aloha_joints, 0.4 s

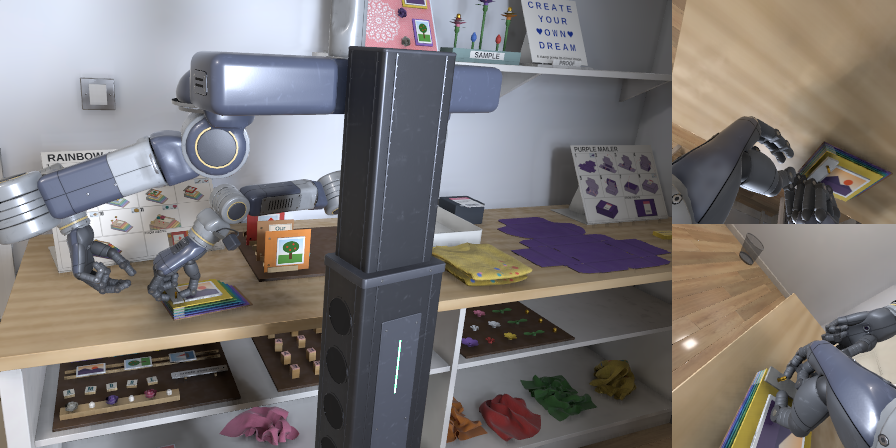R joints -8 53 -88 87 40 -53 10, 297 222 29, 13 2 -99, 5 100 2, 8, tips 17 30 106, 18 62 108, 7 44 65, -10 42 58, -22 41 53. L joints 74 71 -96 82 95 -98 76, 356 301 73, -47 -78 -42, -6 -45 89, 11, tips 15 -34 124, 24 -60 125, 6 -60 125, -10 -40 66, -21 -39 59. Torso joints 581. Base. Camera -763 532 556, 79 -53 -30, -54 -84 6
[1.285, 1.231, -1.676, 1.425, 1.664, -1.708, 1.332, 0.12, 0.015, -0.034, 0.124, 0.024, -0.060, 0.125, 0.006, -0.060, 0.125, -0.010, -0.040, 0.066, -0.021, -0.039, 0.059, -0.144, 0.929, -1.533, 1.526, 0.699, -0.927, 0.166, 0.09, 0.017, 0.030, 0.106, 0.018, 0.062, 0.108, 0.007, 0.044, 0.065, -0.010, 0.042, 0.058, -0.022, 0.041, 0.053, 0.581, 0.000, 0.000, 0.000]

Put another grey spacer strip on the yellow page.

[1.295, 1.221, -1.673, 1.435, 1.655, -1.689, 1.312, 0.18, 0.015, -0.031, 0.124, 0.024, -0.063, 0.125, 0.006, -0.063, 0.125, -0.010, -0.040, 0.066, -0.021, -0.039, 0.060, -0.143, 0.928, -1.533, 1.525, 0.699, -0.925, 0.165, 0.14, 0.017, 0.025, 0.107, 0.017, 0.066, 0.108, 0.007, 0.044, 0.065, -0.011, 0.043, 0.058, -0.021, 0.041, 0.053, 0.581, 0.000, 0.000, 0.000]
